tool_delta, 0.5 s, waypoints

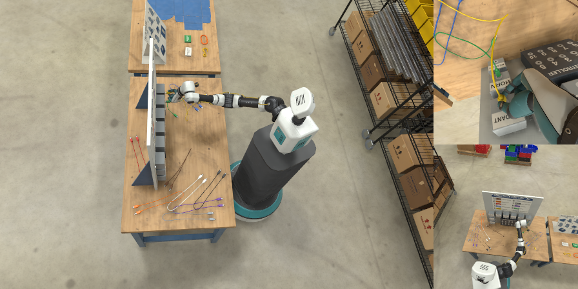R -115 1697 1237, -73 38 57, 6 87 -50, 2, tips 16 35 124, 17 58 125, 7 45 62, -10 43 56, -22 42 51. Base. Camera 1968, 11 88 45, 99 -12 0

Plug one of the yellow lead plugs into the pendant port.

R501503499501499501499t503534484i506466480m500500500r500500500l500501500 B501500500
